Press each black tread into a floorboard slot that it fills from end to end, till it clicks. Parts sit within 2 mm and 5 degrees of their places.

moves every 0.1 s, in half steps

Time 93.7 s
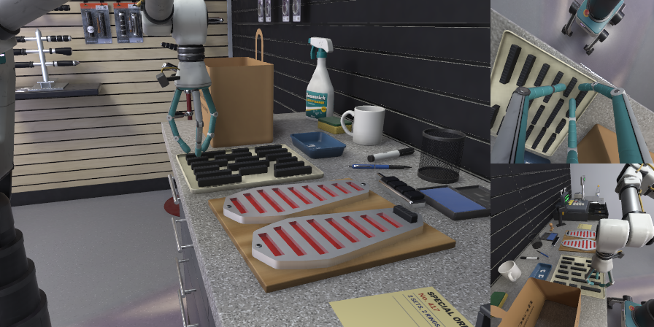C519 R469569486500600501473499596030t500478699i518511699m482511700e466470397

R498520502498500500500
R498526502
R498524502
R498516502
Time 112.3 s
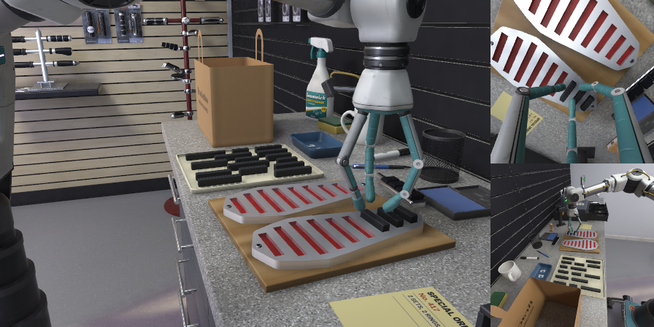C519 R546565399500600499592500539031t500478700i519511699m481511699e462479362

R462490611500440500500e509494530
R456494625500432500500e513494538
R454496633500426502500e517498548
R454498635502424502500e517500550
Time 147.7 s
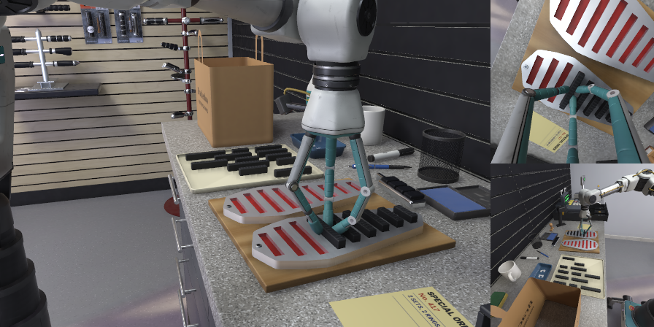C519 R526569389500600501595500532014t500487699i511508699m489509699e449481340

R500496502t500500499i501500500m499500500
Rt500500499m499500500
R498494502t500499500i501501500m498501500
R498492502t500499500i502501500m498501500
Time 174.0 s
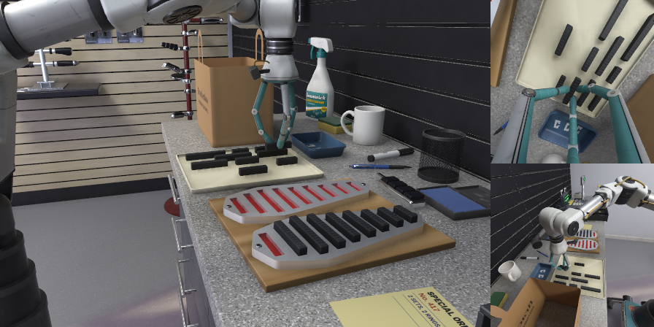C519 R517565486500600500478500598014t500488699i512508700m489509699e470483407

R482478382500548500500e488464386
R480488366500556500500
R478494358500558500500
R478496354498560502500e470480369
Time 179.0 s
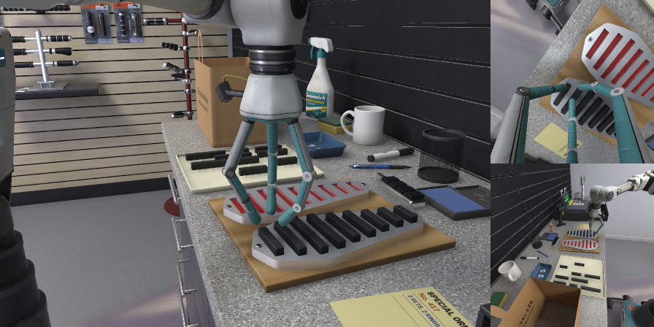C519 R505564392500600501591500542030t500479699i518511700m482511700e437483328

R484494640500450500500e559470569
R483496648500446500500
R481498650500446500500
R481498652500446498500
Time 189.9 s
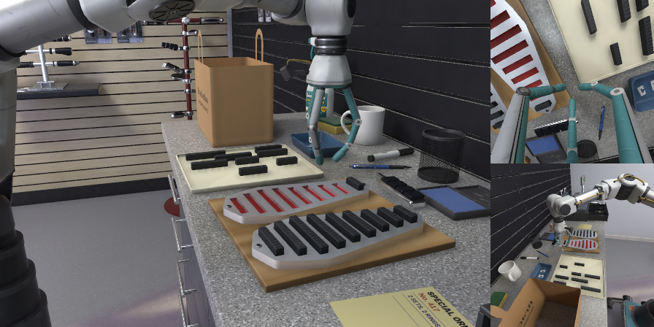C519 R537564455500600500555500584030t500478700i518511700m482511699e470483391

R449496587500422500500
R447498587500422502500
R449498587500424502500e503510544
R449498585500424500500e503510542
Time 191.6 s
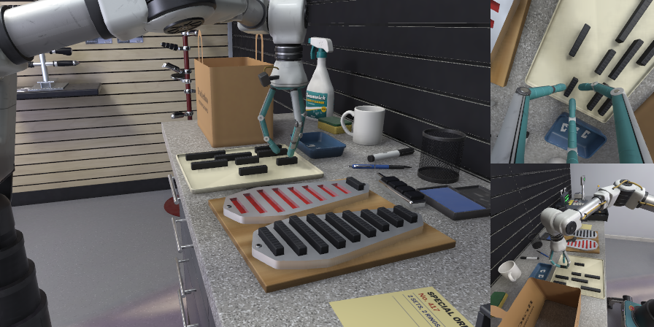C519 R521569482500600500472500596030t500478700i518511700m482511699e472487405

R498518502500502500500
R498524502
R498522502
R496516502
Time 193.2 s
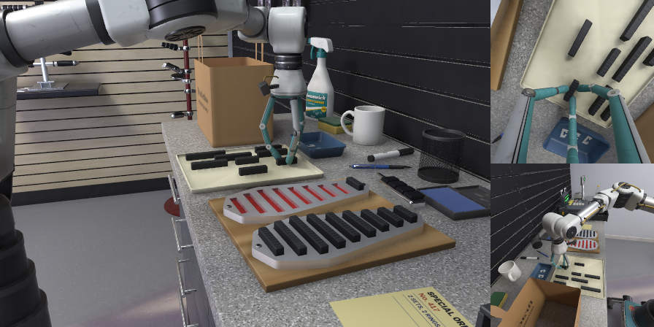C519 R521574482500600500473500596018t500486700i513509700m487509700e472490405

Rt500511497i493493497m507493498
Rt500513496i492491496m508491497
Rt500515495i491490496m508490497
Rt500516494i491488496m508489496
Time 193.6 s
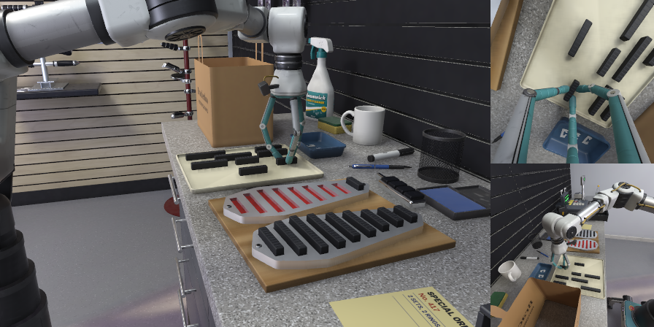C519 R521574482500600500473500596015t500487700i512508700m488508700e472490405

hold
hold
R498480502
R498462500
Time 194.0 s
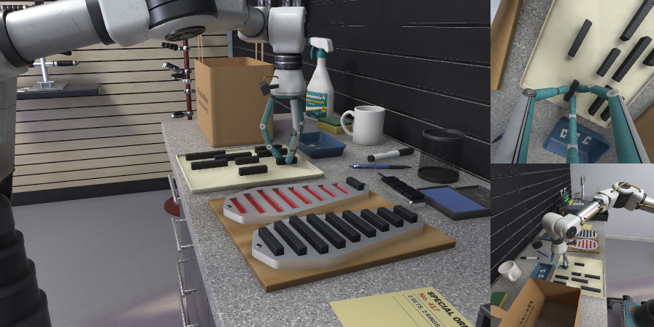C519 R521573482500600500473500596014t500488700i512508700m488508700e472490405

R502444492500508500500
R504440480500518500500e494470492
R515448458500536500500e492472474
R521462438500554500500e493474460
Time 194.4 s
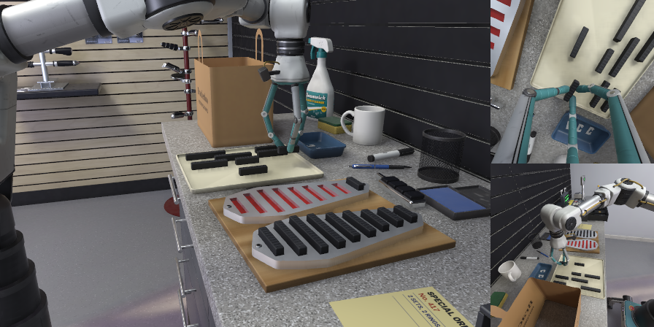C519 R522565480500600500481500598014t500488700i512508700m488508700e471485403

R529476418500570500500e497480452
R534486409500580500500
R536494403498586500500
R536496401498586500500
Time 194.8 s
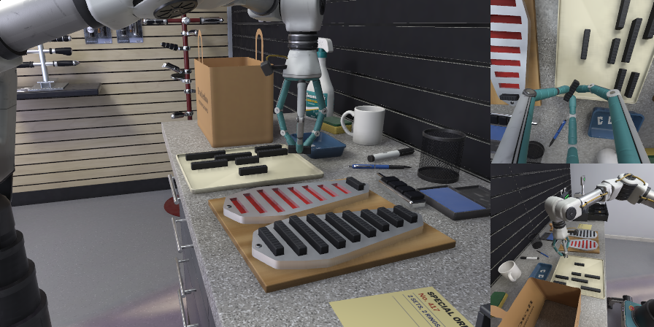C519 R527563468500600500514500599014t500488700i512508700m488508700e470482394

R536498399498588500500e493492448
R538498399500588500500e491492448
R536498399500588500500
R536496401500586500500
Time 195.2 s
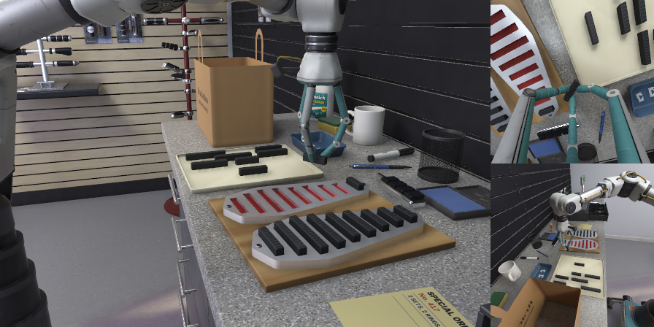C519 R534563450500600500562500578014t500488700i512508700m488508700e469481385

R534498407498582500500
R529498416498574500500
R523502434498560500500e492500476
R517506450500546498500
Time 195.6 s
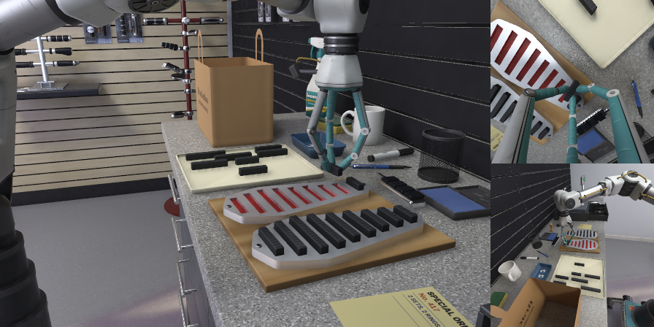C519 R539563437499600500589501546014t500488700i512508700m488508700e468480379

R511512468500530498500
R506518480500518500500
R502518490
R500512496
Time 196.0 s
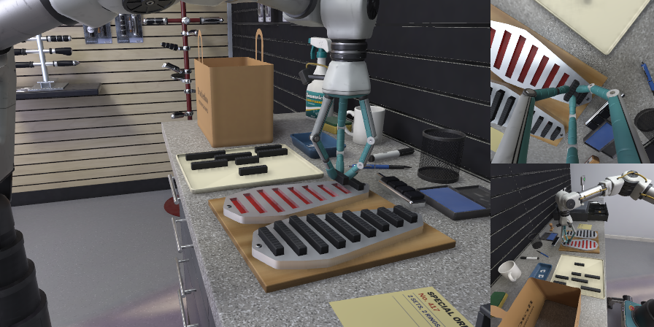C519 R541565432500600500594500534014t500488700i512508700m488508700e467481377

R498506500
hold
hold
hold
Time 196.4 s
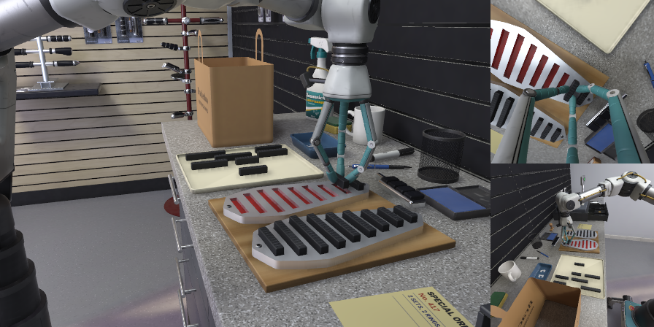C519 R541567432499600500594500534015t500487700i512508700m488508700e467482377

hold
R502500500
R506504498498500498500
R506508496
R504510498
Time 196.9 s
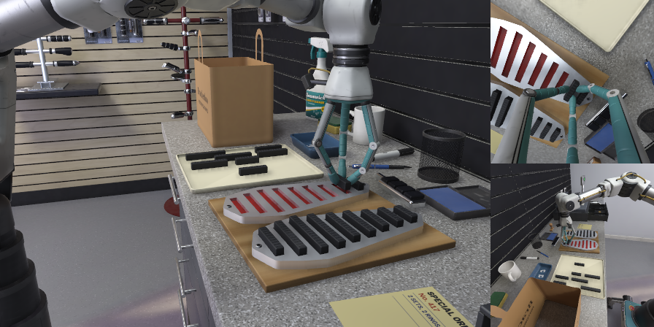C519 R542567431500600500594500534015t500487700i512508700m488508700e468482377

R500510500
R498510500
hold
hold
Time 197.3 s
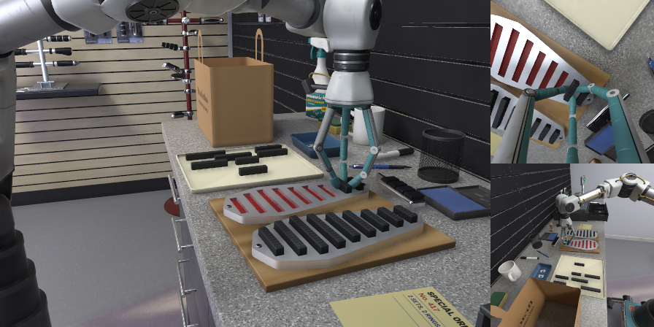C519 R542569431500600499594500534015t500487700i512508700m488508700e468483377

hold
hold
R498498502t500501500i500499500m500499500
R500496504t500499500i500500501m500500501
Ri501500500m499500500
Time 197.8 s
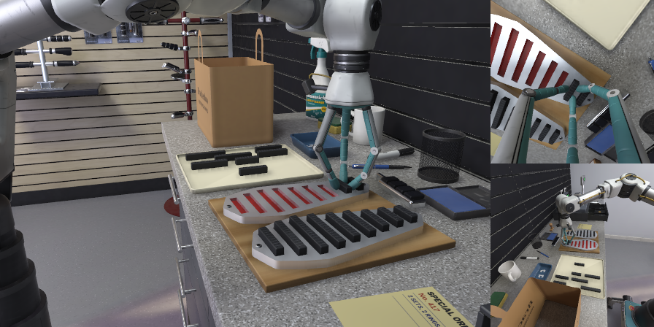C519 R542569431500600499594500534018t500485701i512509701m488509701e468483377

Rt500500499i501500499m499500499
Rt500499499i502501499m498501499
R498494502t500498500i503501500m497501500
R498482502t500492500i507503500m494503500
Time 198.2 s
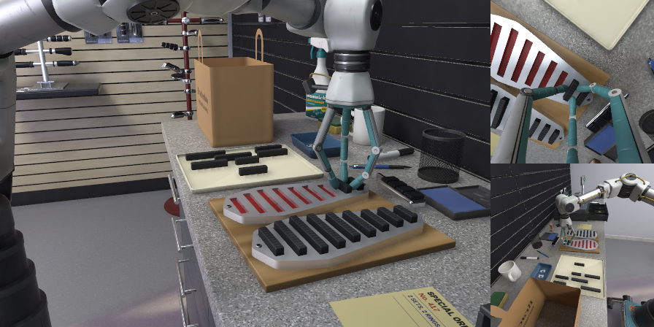C519 R543569431500600499594500534021t500484700i514510700m486509700e468483378

R496472502t500494500i505502500m495502500
R488468510500492500500
R478472524500482500500i500499500e498486508
R459480547500464500500t500501500
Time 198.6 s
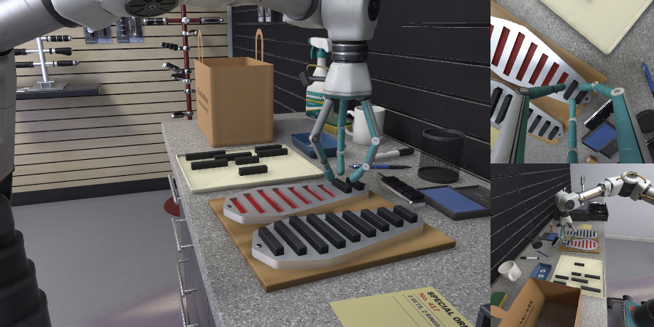C519 R541565433500600500592500538032t500478700i519511700m481511700e468482378

R441486571500446500500
R424492589500430500500
R414494601500420500500e502494518
R410496606500416500500e504494526
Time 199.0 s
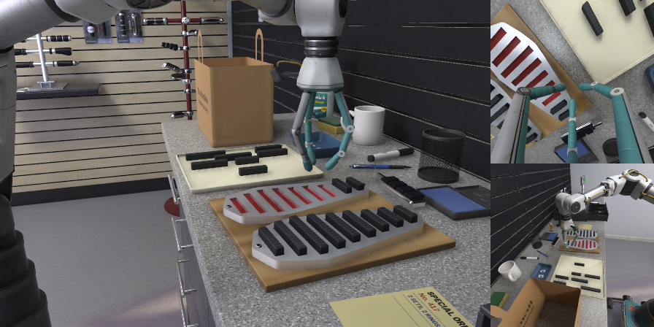C519 R530564446501600500573500569031t500479700i519511700m481511700e467479379

R408496610500412500500e505494534
R406498610500412502500e505498538
R406498610500412502500e507502544
R406498608500412502500e509506548
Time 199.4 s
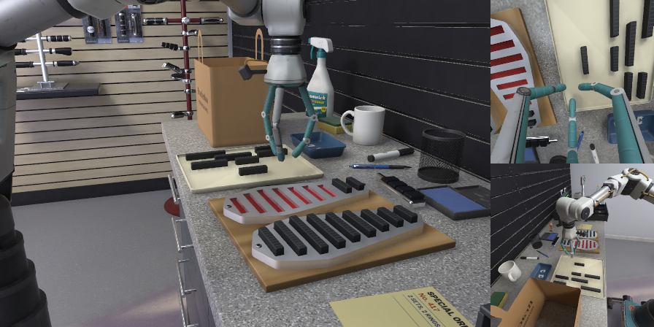C519 R516564463500600499533500594031t500479700i519511700m481511700e468478385

R408498608502414502500e509506552
R414500601502420500500
R422502591502428500500
R437510575500440500500
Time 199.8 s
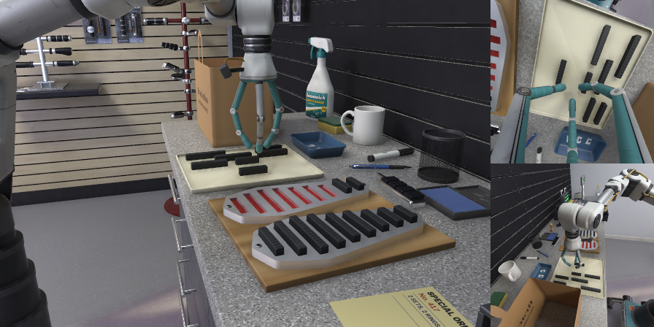C519 R503564478501600500491500600031t500479700i519511700m481511700e469478393

R451516557500454500500
R465520539500470500500
R480520524500482500500
R488518512
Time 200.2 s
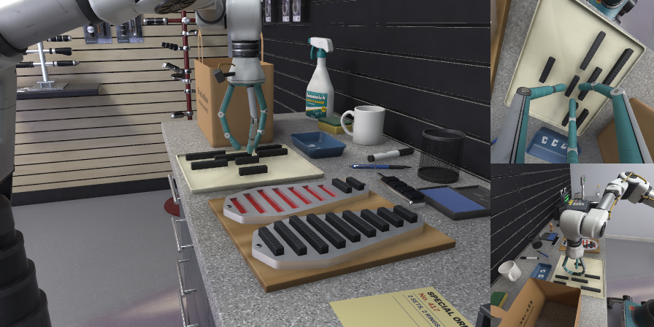C519 R498567484500600500474500597031t500479700i519511700m481511700e470481398

hold
hold
hold
hold
R498510502
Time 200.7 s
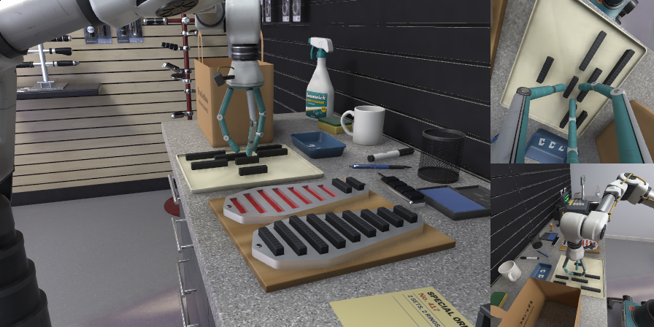C519 R498569485500600500473500596031t500479700i519511700m481511700e470482398

R498520502500498500500
R498526502e504514500
R498522502e504512502
R498516502500500500500e502506504
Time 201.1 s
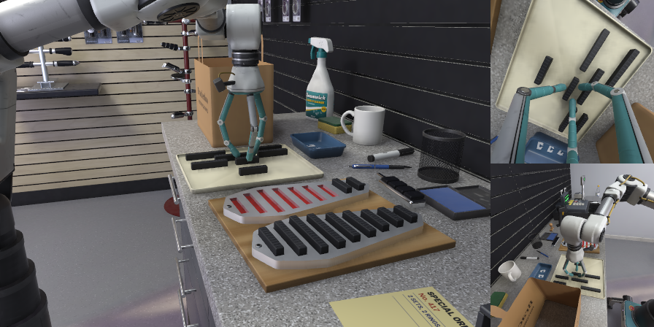C519 R498572485500600500472500596031t500479700i519511700m481511700e471483398

hold
hold
hold
hold
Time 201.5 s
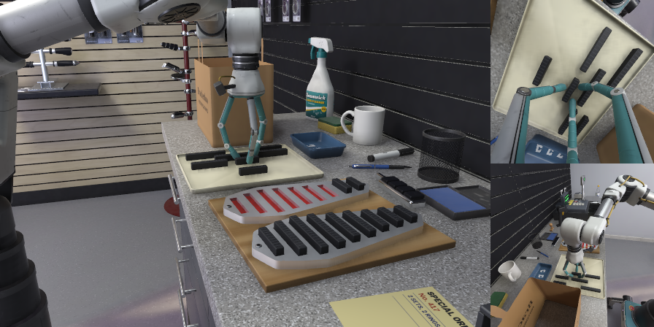C519 R498574485500600500473500596031t500479700i519511700m481511700e471483399

hold
R498500500
hold
Rt500510500i493496500m508495500
R498498502
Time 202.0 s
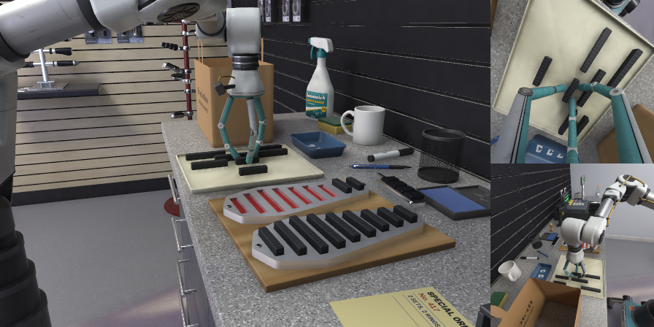C519 R498574485500600500473500596022t500484700i515509700m485509700e471483398

hold
Rt500506499i496497499m504497499
Rt500509497i494496498m505495497
Rt500512496i493494497m506494496
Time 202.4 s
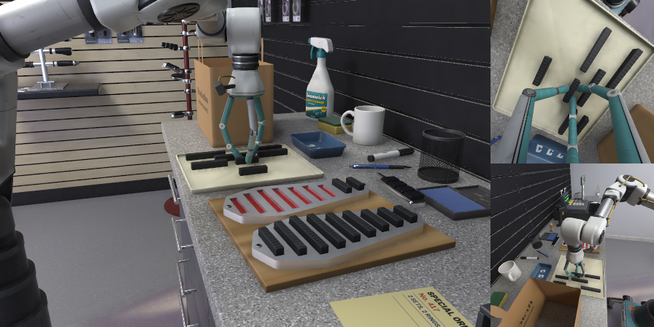C519 R498574485500600500473500596016t500487700i512509700m488508700e471483399

Rt500514495i492492496m507492495
Rt500515495i492490496m507490495
Rt500516495i492489496m508489496
hold
hold
